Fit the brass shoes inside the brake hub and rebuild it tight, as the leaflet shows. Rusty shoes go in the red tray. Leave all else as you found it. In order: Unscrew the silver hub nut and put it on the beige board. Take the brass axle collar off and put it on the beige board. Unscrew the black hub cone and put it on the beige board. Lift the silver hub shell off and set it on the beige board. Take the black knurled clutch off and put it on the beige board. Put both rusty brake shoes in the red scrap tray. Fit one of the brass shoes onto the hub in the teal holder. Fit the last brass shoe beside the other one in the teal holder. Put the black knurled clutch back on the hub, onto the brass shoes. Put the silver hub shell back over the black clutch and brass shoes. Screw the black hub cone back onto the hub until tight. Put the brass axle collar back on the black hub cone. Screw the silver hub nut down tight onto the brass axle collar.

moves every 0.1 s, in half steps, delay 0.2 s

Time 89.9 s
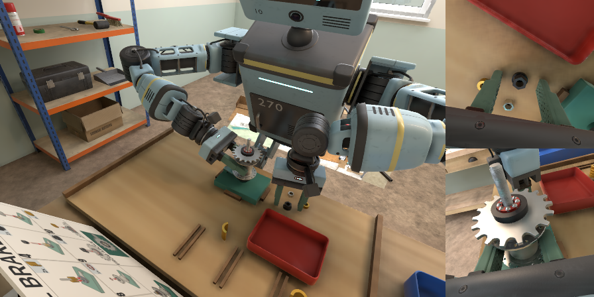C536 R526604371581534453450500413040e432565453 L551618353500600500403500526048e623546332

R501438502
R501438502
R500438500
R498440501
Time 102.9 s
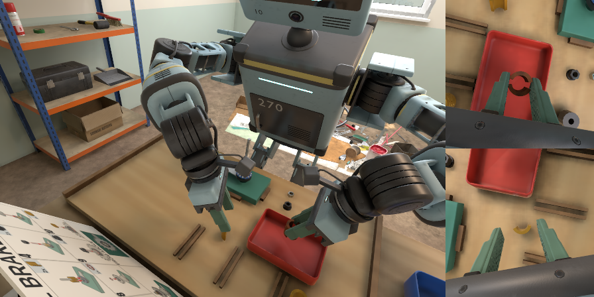C536 R511608332538592495488500401047e470549409 L544605327458587525552500585028e641565333

hold
hold
R500512500500502500500 L500518500
R499524498500504500500 L498536501
R499530498501504502500 L498540501
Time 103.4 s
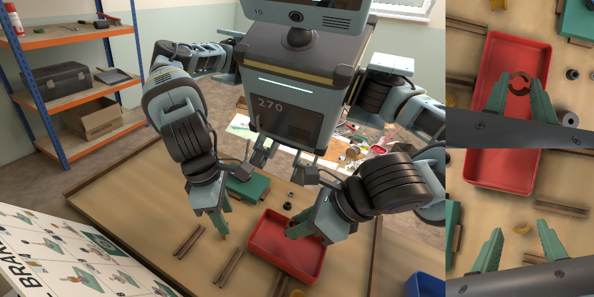C536 R511609332538593495488500401047e470550409 L544605327458587525552500585028e641565333

R497528499e502506499 L500532500501500502500
R498524501500502500500 L500524500
R500518500500504500500 L500520500
R499510498 L500510500
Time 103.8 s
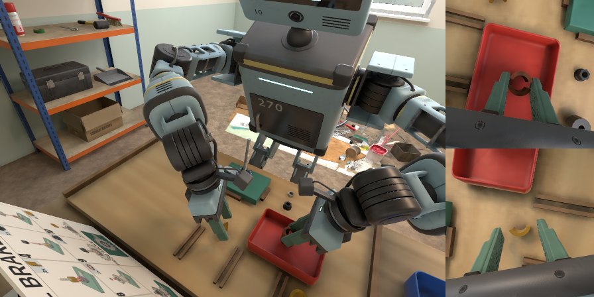C536 R510615332537593495485500401047e470552408 L544613327458587526552500585028e642568333

R500504500
hold
hold
R500500500500500500460 L501506502502500499519
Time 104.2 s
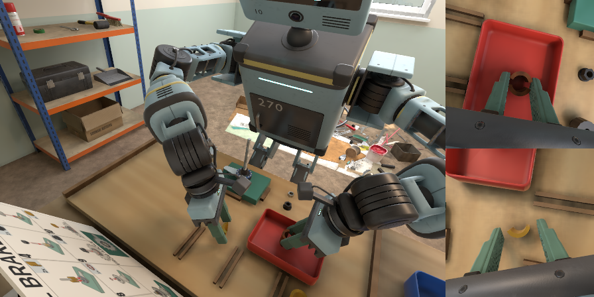C536 R511617332537593494484500401047e470553408 L544614327458587525552500585028e642569334

R500500500500500500460
R499500498500500500462
hold
R500496500 L502496499
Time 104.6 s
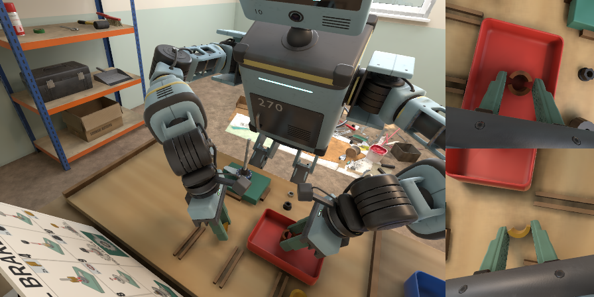C536 R511617332537593494484500401028e469553408 L544615327458587526552500585047e642569334

R501478502 L503478498
R500458504500502500500 L507458496499500498500
R500440519500508500500 L507446493500494496500
R499430540500514500500 L508446490500484493500
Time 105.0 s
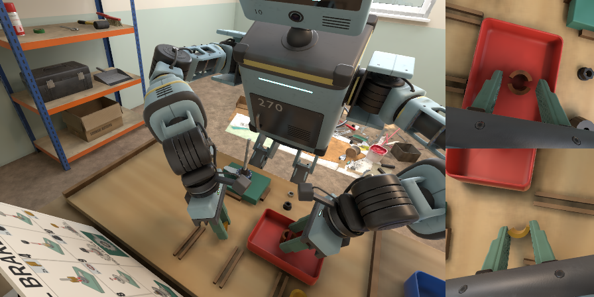C536 R510614332537593494484500401028e469550409 L545612327458587526552499585047e642567333

R497430563500516500500 L506456482502460485500e493462497
R499438583502518499500e447430566 L502468473503438475500
R501450593502518499500 L497478462504426472500
R502458598500518500500 L494486457501424476500
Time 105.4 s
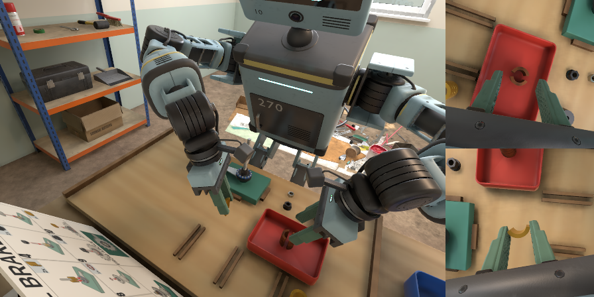C536 R510600342535593490473499404028e459537420 L546602323461590518533495594047e641560333

R504472601502518499500 L495496454499422479500
R509480602502518499500 L492496453497422483500
R515496592502518499500e478462563 L492500453494420487500
R520512577502516499500e482482544 L492504453492420491500
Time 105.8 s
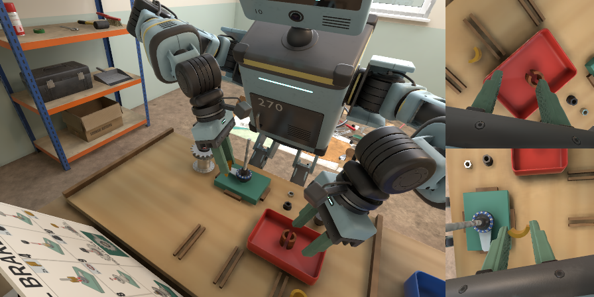C536 R511592363534593485460500408028e449526437 L545599314472596500475493597047e634555332

R524528546502512499500e487510513 L493508455490420495500
R525538517500508500500 L493514455487420498500
R524538497500504500500 L494520457486420504500
R521532492 L495524465485426507500
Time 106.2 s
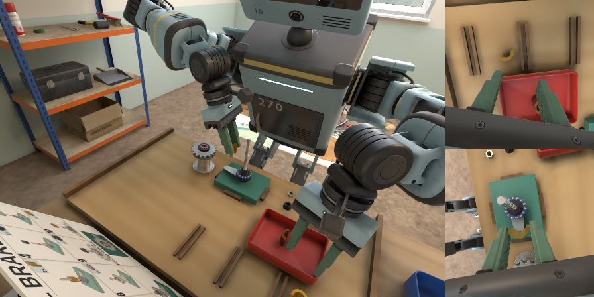C536 R515595377532593482450500413028e447525441 L543600304483597481425500566047e627552331

R510520494 L499530479487444506500
L499532491490464504500
R500500500 L501522497495482503500
L500508500
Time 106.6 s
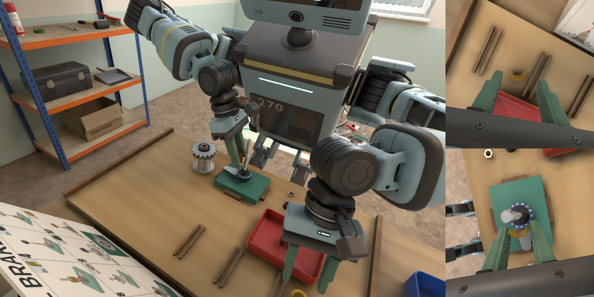C536 R519601376532593481449500414028e449526438 L543606298492593465403501524047e623554330

hold
hold
L501512502500498500500e500498500
L501526502500494500500
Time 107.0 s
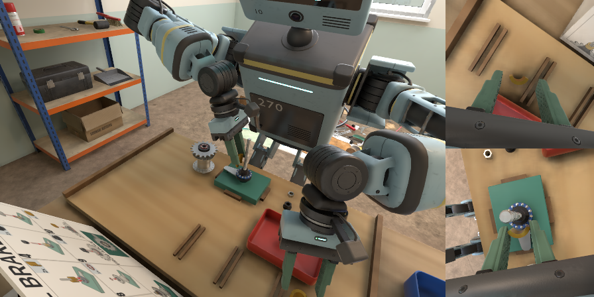C536 R519601376532593481450500414028e449526438 L543608298493593464402500519047e623555330

L498530501500494500500
L498528501500494500500
L500524500
L500520500500496500500
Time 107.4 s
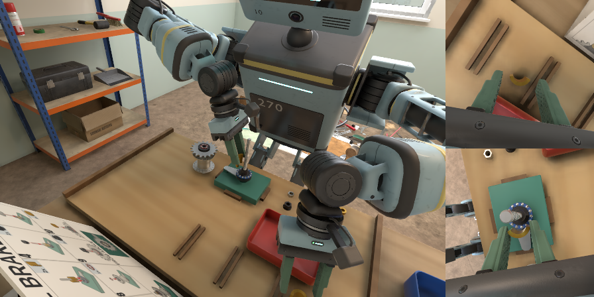C536 R519601376532593481450500414028e449526438 L543613298494593463401500516047e622557330

hold
L500504500
hold
hold
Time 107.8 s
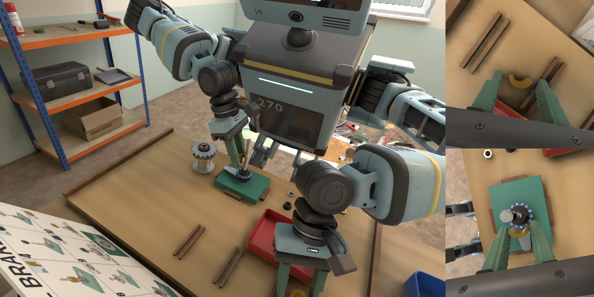C536 R519601376532593481450500414028e449526438 L543616298495593463401500513047e621558330

R503506498
R507512496500502500500
R507516493
R507516493
R508514495
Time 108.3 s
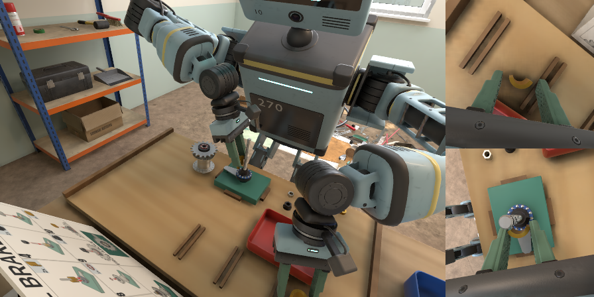C536 R520603375532593481449500414028e450527436 L543616298495593463401500513047e621558330

R508510495
R505510497
R502512499
hold
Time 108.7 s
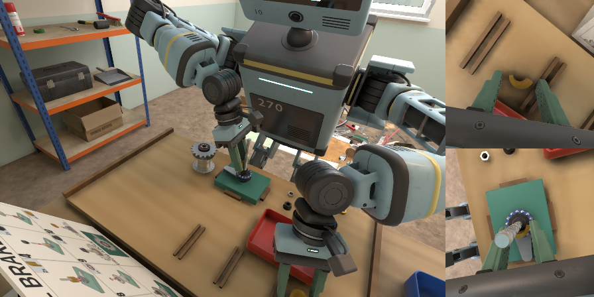C536 R521606374531593481449500414028e451528434 L543616298495593463401500513047e621558330

hold
R502506499500500500540 L500500500500500500460
R502506499500500500540 L500500500500500500460
R502506499500500500540 L500500500500500500460
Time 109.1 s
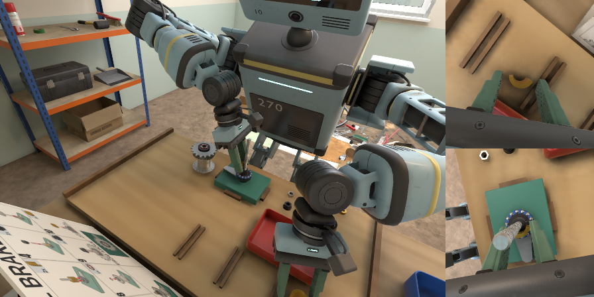C536 R521606374532593481449500414028e451528434 L543616298495593463401500513040e621558330

R500502500500500500532
R500500500
hold
R498496501 L500498500
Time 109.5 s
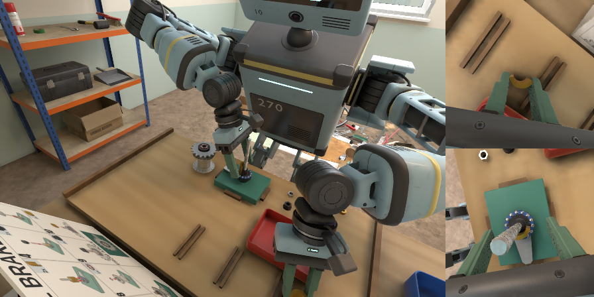C536 R521607374532593481449500414074e451529433 L543616298495593463401500513028e621558330

R493480504 L500482500500504500500
R486462508e491482524 L499460503501510497500
R481448512499500498500e486480535 L498440515506528494500
R478442514497500495500e478488544 L497428533511548491500
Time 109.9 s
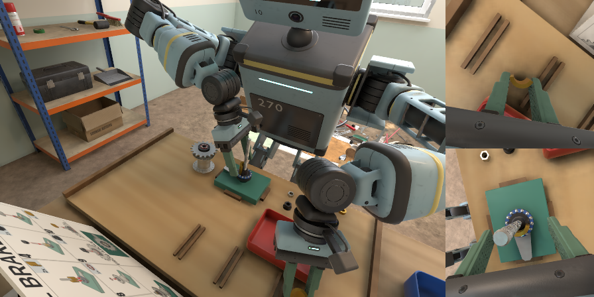C536 R520603375532593481449500414074e450527436 L543612298494593464401501517028e622556330

R471444518491500485500e459510563 L498428553513560490500
R460448523486500473500e441532586 L498432572514566492500
R450458529483500468500 L494442586512568493500
R443470533481498469500 L494454593511570495500
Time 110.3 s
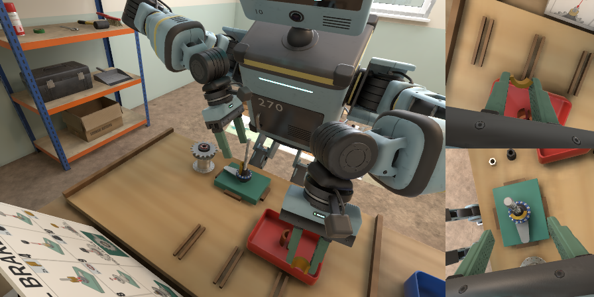C536 R514591378542587475449500414074e441528450 L542597309488596475417504555028e625549331

R439484535481498469500 L493464599511570498500
R439492535483498468500 L491470600509568499500
R439502535483500468500 L489480603508570502500e498494501
R439510535483500468500 L485488606508570505500e493498500
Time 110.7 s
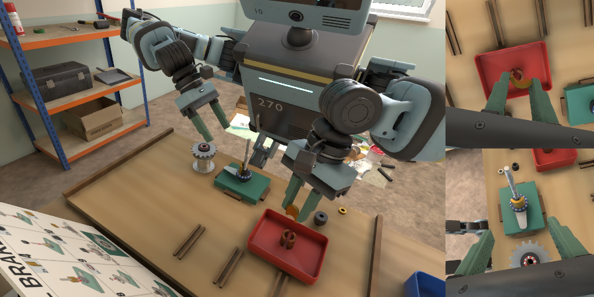C536 R501586386561571465450500414074e430544473 L541589330481598489455501589028e627547332

R443518533481498469500 L483496605505568508500e492504498
R445526529481498469500 L482506603505568511500
R456542525484500470500 L475520600504568514500
R468552517483500473500 L469532590502566515500
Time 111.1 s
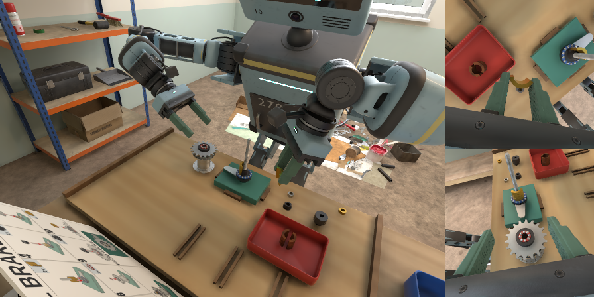C536 R489590393575549456450500413074e429559492 L537587352474597504506497600028e625547332

R484554508488498481500 L468546569502558515500
R495550503495498492500 L467550549502546515500
R500530500e499504498 L473544529501526509500
R500510500e500496496 L481532514
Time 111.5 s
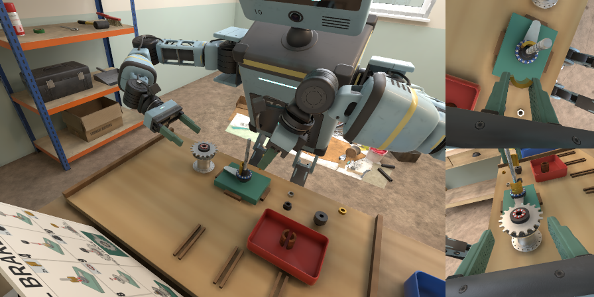C536 R485600396582534453450500413074e430566496 L530596368469593517547499588028e619556330

L490516506
L498506501500500500500
R502502499
hold
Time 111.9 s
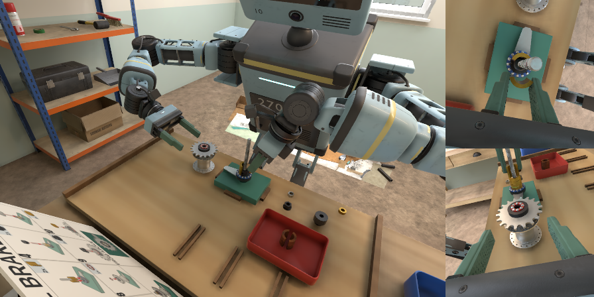C536 R485602396582534453450500413074e430566496 L528601370468593518551500586028e616558330

hold
hold
L494504501
L490510504500502500500
L487514506
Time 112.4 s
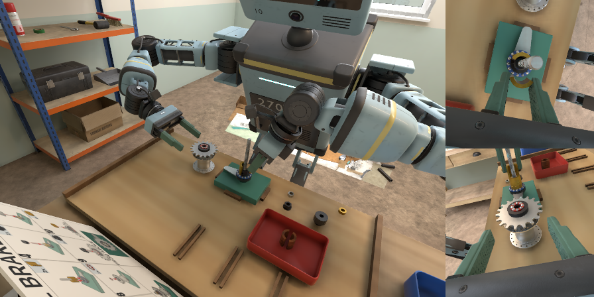C536 R485602395582534453450500413074e430566496 L527601370468593518551500586028e616558330

L486514504
L488512503
L490510504501502502500
L495512503
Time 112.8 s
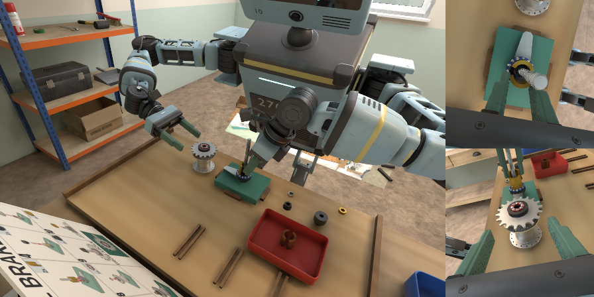C536 R485602395582534453450500413074e430566496 L525604370469593519551500586028e613560330

L497512502
hold
hold
L498504501500500500520
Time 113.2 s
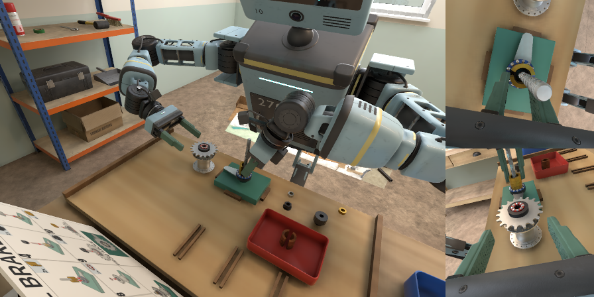C536 R485602395582534453450500413074e430566496 L524605371468593519552500585028e612561330

hold
L498504501
hold
L503490498
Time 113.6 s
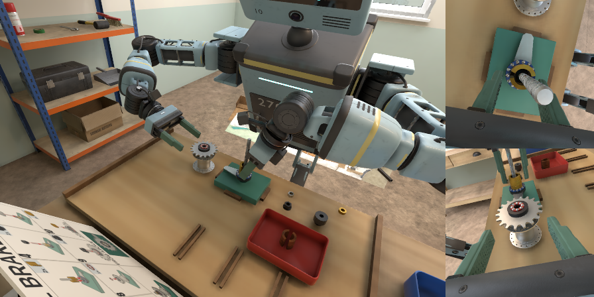C536 R485602395582534453450500413074e430566496 L524606371468593519552500585048e612561330

L508474495
L514460492e514472500
L517452489
L524448485500494496500
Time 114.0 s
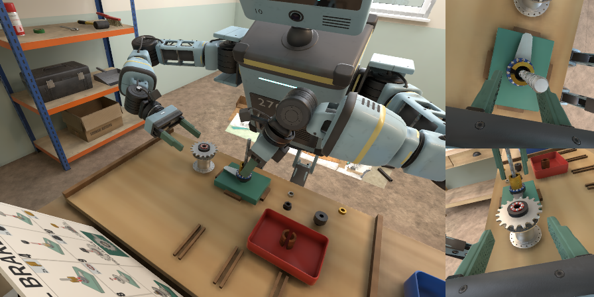C536 R485602395582534453450500413074e430566496 L525601370468593519552500585048e614558330

L532448480501488490500
L547456469500480486500
L562468459498476482500
L572484453497474480500
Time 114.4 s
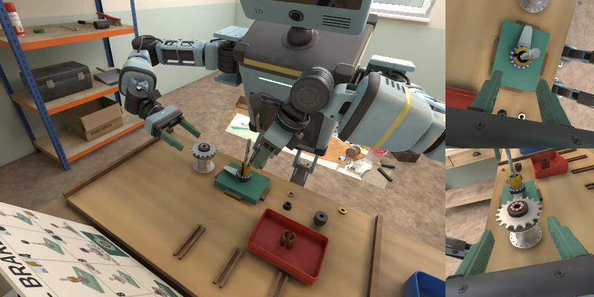C536 R485602396582534453450500413074e430566496 L533590365472595517544497590048e620552331

L577498450497474480500
L577510450496474482500e562494509
L577520450496474482500e561496511
L574530452494472483500
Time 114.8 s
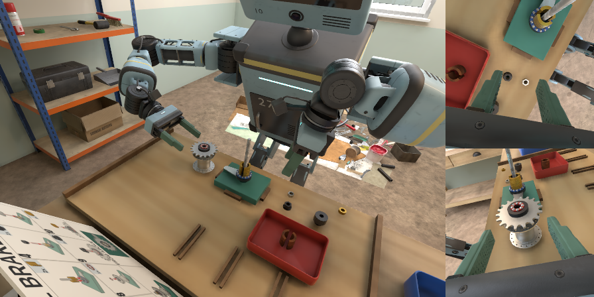C536 R485602395582534453450500413074e430565496 L549589355483598510525494597048e632549332

L569540452494472483500
L559550459494474483500
L548562468493474485500
L532562480493478488500
